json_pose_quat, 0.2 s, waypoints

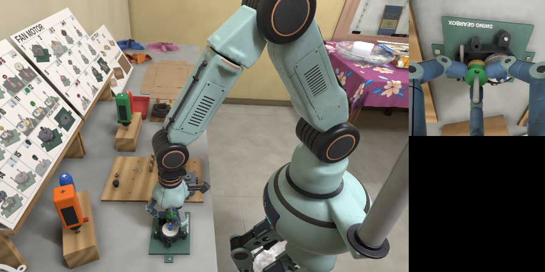R 383 89 51, -1 0 -100, 43 90 0, 25, tips 0 -21 132, 17 10 132, -18 10 132. Base. Camera 357 527 671, -9 -80 -60, -100 5 8
{"arm": {"position": [0.383, 0.089, 0.051], "rotation": [0.003, -0.220, -0.975, 0.002], "gripper": 0.025, "thumb": [0.000, -0.021, 0.132], "index": [0.017, 0.010, 0.132], "middle": [-0.018, 0.010, 0.132]}, "base": [0.000, 0.000, 0.000]}

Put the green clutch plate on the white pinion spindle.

{"arm": {"position": [0.383, 0.089, 0.050], "rotation": [0.003, -0.203, -0.979, 0.002], "gripper": 0.010, "thumb": [0.000, -0.018, 0.131], "index": [0.013, 0.008, 0.130], "middle": [-0.014, 0.008, 0.130]}}
